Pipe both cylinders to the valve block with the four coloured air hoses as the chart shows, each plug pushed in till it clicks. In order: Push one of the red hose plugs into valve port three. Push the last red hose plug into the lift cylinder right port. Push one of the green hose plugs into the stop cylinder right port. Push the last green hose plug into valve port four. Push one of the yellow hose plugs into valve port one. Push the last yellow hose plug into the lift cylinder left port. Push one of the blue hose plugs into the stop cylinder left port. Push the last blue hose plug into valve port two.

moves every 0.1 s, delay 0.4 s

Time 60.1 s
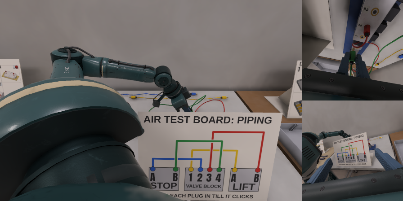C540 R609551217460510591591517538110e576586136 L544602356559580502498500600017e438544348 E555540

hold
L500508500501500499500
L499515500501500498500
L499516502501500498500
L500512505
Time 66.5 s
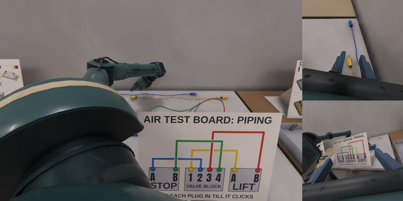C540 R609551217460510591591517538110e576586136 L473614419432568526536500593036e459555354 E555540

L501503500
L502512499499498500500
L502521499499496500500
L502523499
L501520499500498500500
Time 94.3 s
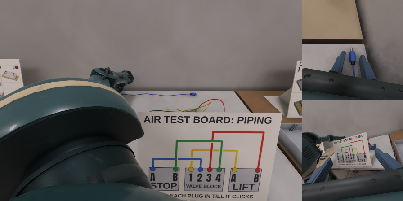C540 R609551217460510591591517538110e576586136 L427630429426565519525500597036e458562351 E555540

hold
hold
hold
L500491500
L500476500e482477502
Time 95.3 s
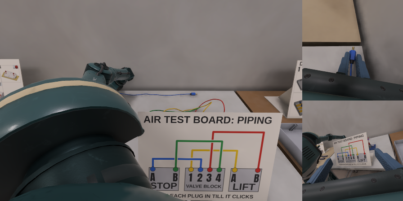C540 R609551217460510591591517538110e576586136 L428623429426565519525500597017e455557352 E555540

L499479501
hold
hold
hold
L500498498
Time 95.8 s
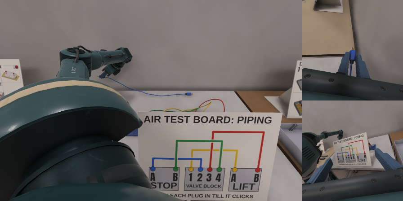C540 R609551217460510591591517538110e576586137 L428598429427565519525500597017e443544350 E555540

L496489492500500497500
L492479485499500494500
L486473475498499490500
L483472468498499487500
L480471461497499483500
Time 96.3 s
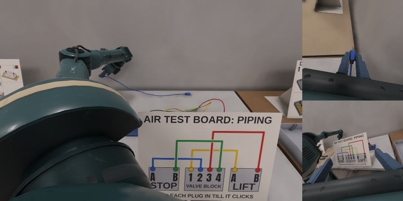C540 R609551217460510591591517538110e576586136 L427597428427565519525500597017e442544350 E555540

L479471456496499481500e455487459
L480473454496499479500
L483476453495498477500
L489479450495498476500
L500484448495499475500
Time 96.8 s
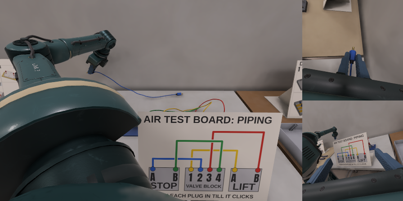C540 R609551217460510591591517538110e576586136 L419582412444581516524497597017e422534337 E555540

L521492453495499475500e482494462
L541499460495499475500e489493473
L554504468494499475500
L559506474495499474500
L560507478495499475500
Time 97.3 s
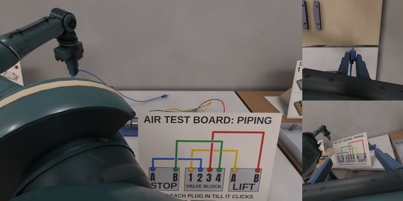C540 R609551217460510591591517538110e576586136 L415571386483598509521494598017e404533313 E555540

L561508480495499476500
L561512481495499477500
L560516482496499478500
L552524484497499480500e500524495
L541532487497499482500
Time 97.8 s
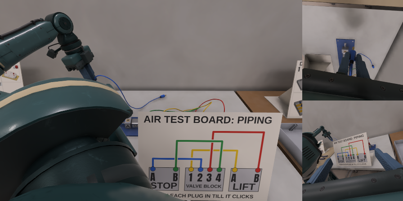C540 R609551217460510591591517538110e576586136 L444574371526596501517494598017e400536303 E555540

L528537491497499486500
L516539495498499490500
L507537497499500494500
L502534499
L500528500e502509500
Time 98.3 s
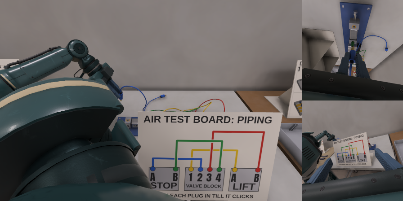C540 R609551217460510591591517538110e576586136 L470586362559581496514495599017e399547301 E555540

L500521500
L500512500
hold
hold
hold
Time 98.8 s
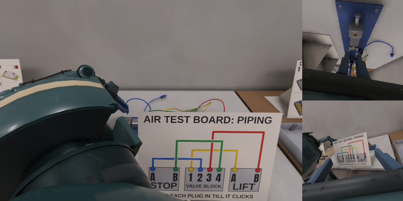C540 R609551217460510591591517538110e576586136 L473604361564576495513495599017e400554300 E555540

L498509501500500499500
L496517501500500498500
L497517501
L499512500
L500509500
L500508500
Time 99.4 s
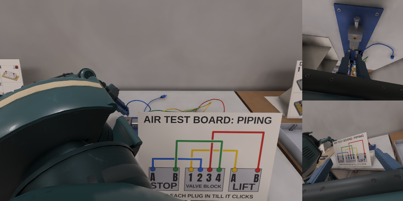C540 R609551217460510591591517538110e576586136 L473607362564576495513495599017e400555300 E555540

L500508500
L499507500
L499505500
hold
hold
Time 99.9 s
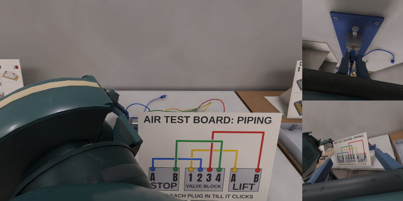C540 R609551217460510591591517538110e576586136 L472614362566575495513495599017e401557300 E555540

L499505500
L500508500
L500511500
L499512500
L499510500
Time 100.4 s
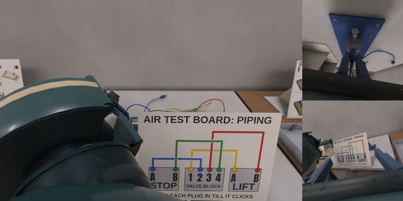C540 R609551217460510591591517538110e576586137 L472616362566575495513495599017e401558300 E555540

hold
hold
L499503500
L499499500
L499498500
hold
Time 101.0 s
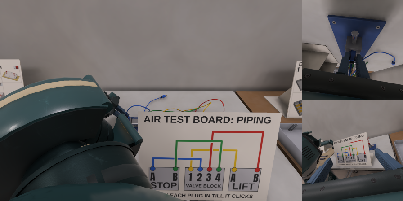C540 R609551217460510591591517538110e576586137 L473617362567574495513495599017e401559301 E555540

hold
L499498500500500500515
L499498500500500500512
hold
hold
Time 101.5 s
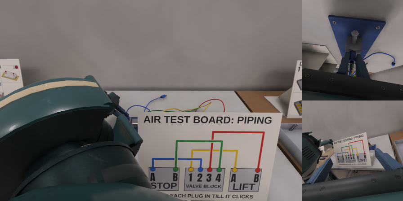C540 R609551217460510591591517538110e576586136 L473617362565576495513495599017e401558300 E555540

L499499500500500500507
L493490502
L486480505
L482472512499499500500e499496500
L483467519496496499500
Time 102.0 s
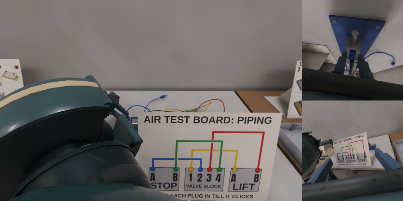C540 R609551217460510591591517538110e576586136 L472617362565576495513495599029e401557300 E555540

L490466525489490498500
L497468529483483497500
L503472530479479496500
L508476529478477495500
L512479527478477495500
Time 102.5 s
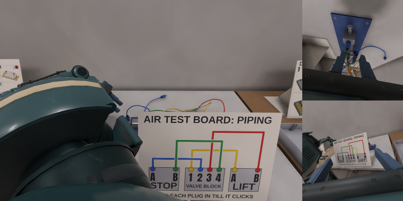C540 R609551217460510591591517538110e576586136 L465603368566575495508500600036e401555300 E555540

L515481525477477496500
L518484522477477496500
L519486521478476496500
L520488519478476496500
L521490518477476495500
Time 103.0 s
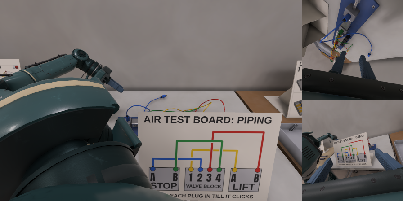C540 R609551217460510591591517538110e576586136 L468589383575566495472539588036e405549313 E555540

L522492517477476495500
L523494516477477496500
L523496515478477496500
L523498515478476495500
L523500514477476495500
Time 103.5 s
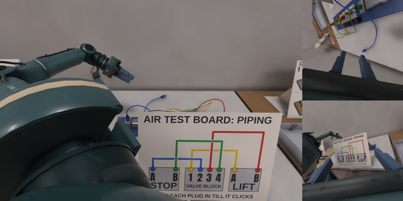C540 R609551217460510591591517538110e576586136 L479582394581558502447572544036e409545321 E555540

L522502514477477496500
L522505514477477496500
L522507514477476495500
L522509513477476495500
L521510513477476496500
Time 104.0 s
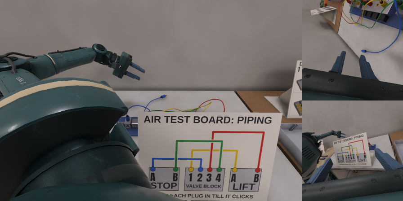C540 R609551217460510591591517538110e576586136 L491581402583554513447584486036e412542327 E555540

L520513514478476496500
L520515514478476496500
L520517514477477496500
L519518514477477495500
L519521513478476495500
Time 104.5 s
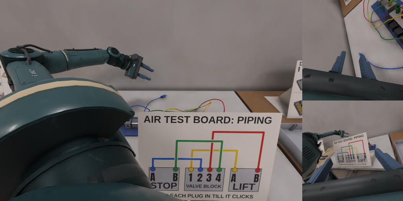C540 R609551217460510591591517538110e576586136 L503585410579555525473570434036e418538334 E555540

L519524513478476496500
L518526513478478496500
L517529513479478496500
L515531511481480497500
L512532508484484497500
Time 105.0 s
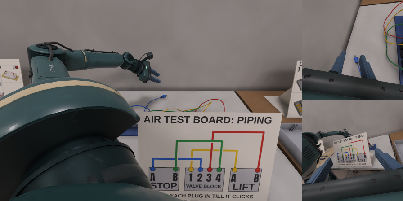C540 R609551217460510591591517538110e576586136 L514595417572561533513536407036e428538342 E555540

L508530506491490498500
L504526503496495499500
L502516501
hold
hold
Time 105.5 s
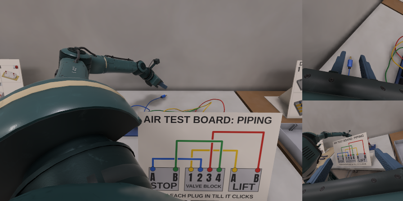C540 R609551217460510591591517538110e576586136 L522612423565568534546501411036e442544350 E555540

L499499500
L499501500
L498511498
L496521496e504504501
L497524497
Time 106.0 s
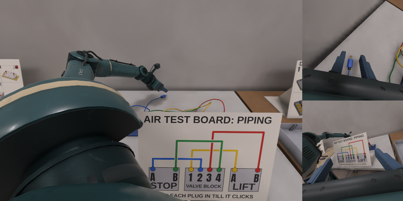C540 R609551217460510591591517538110e576586136 L523617423564568535548499412036e446547351 E555540

L499520499501500500500
L499518499
L499512500
L500506500
L500502500
